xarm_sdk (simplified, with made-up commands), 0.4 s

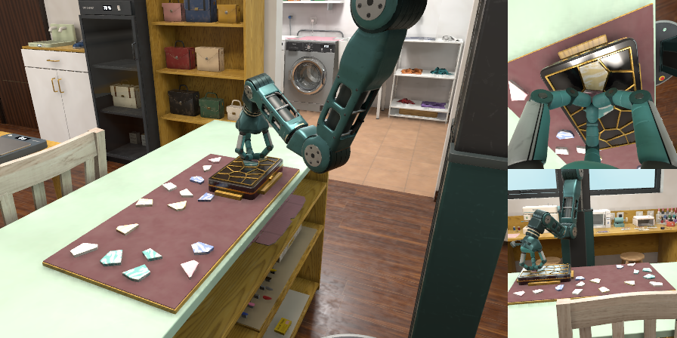R 451 -197 59, -1 0 -100, -67 74 1, 4, tips 0 -11 135, 8 5 135, -8 5 135. Base. Camera -40 799 506, 40 -83 -40, -90 -44 0
arm.set_servo_cartesian([451.3, -196.7, 59.2, 179.7, -0.1, -137.6])
arm.set_gripper_position(21)
arm.move_thumb(0.0, -11.4, 135.4)
arm.move_index(8.3, 4.8, 134.9)
arm.move_middle(-8.2, 4.8, 135.1)
base.move(0.0, 0.0, 0.0)

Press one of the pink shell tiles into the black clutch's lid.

arm.set_servo_cartesian([449.3, -195.6, 45.2, 179.9, 0.0, -137.6])
arm.set_gripper_position(33)
arm.move_thumb(0.0, -11.3, 136.2)
arm.move_index(9.4, 5.4, 136.6)
arm.move_middle(-10.2, 5.3, 136.0)
